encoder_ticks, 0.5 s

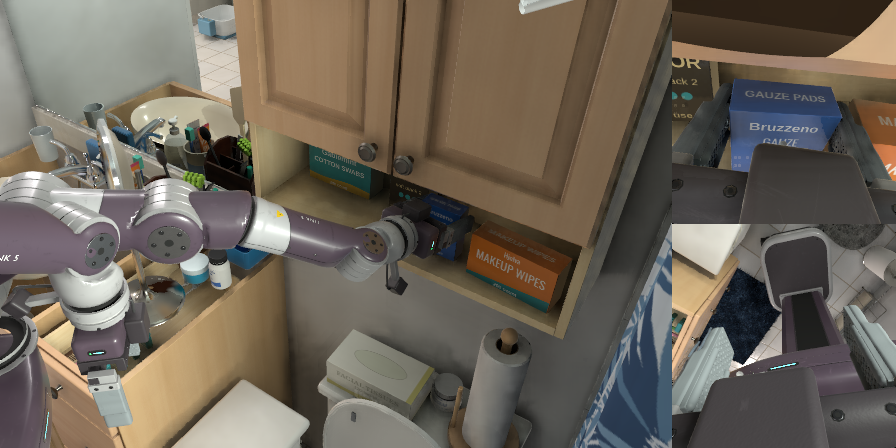R joints -49 12 -9 123 -1 54 49, 284 36 94, 0 0 -100, 0 -100 0, 94. L joints 1 48 38 31 -108 37 121, 784 316 83, 78 59 -20, 60 -80 0, 77. Torso joints 872. Camera 458 -473 703, 14 78 -61, 99 -17 1
1493,2183,1951,3446,2040,2658,2607,94,2057,2594,2477,2405,816,2471,3427,77,872

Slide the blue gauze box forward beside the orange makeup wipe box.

1493,2184,1951,3446,2039,2657,2608,94,2039,2549,2526,2429,805,2497,3458,91,872
